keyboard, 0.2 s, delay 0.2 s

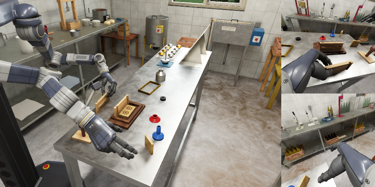R -43 481 475, 64 71 29, 42 0 -91, 96, tips 15 -11 123, 24 105 125, 6 106 125, -10 40 66, -22 39 59. L -192 609 968, -23 72 -66, -94 0 33, 8, tips 15 -33 124, 23 -56 125, 6 -56 125, -10 -40 65, -21 -39 59. Base. Camera 669, 1 53 85, 100 -1 0

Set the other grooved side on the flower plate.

L> d1 r19 s1 x8 index 0 2 0 middle 0 1 0 ring 0 0 -1 little 0 0 -2
